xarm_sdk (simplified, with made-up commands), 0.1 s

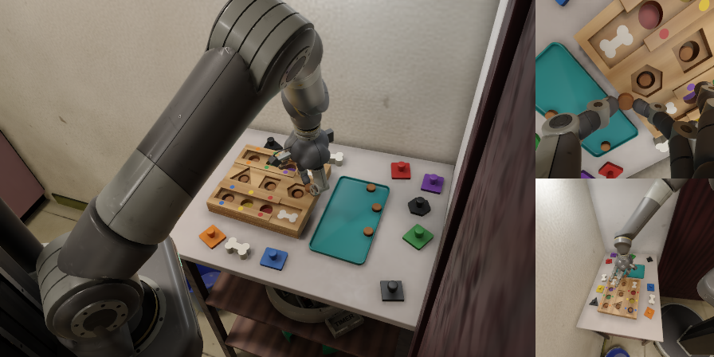R 511 304 90, 0 3 -100, -9 100 3, 18, tips 0 -20 176, 30 100 175, 0 21 178, -30 104 173. Base. Camera 234 -392 914, 16 67 -72, 93 -36 -12
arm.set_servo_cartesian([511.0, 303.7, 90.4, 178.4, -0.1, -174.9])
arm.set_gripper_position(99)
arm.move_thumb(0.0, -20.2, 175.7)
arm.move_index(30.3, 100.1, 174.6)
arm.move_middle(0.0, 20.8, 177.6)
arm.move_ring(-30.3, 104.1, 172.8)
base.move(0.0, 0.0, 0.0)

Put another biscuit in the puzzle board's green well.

arm.set_servo_cartesian([498.8, 355.6, 90.2, 176.6, 0.0, -166.4])
arm.set_gripper_position(17)
arm.move_thumb(0.0, -13.4, 173.7)
arm.move_index(30.3, 99.4, 175.0)
arm.move_middle(0.0, 10.7, 174.4)
arm.move_ring(-30.3, 108.4, 170.7)
base.move(-0.1, 0.0, 0.0)
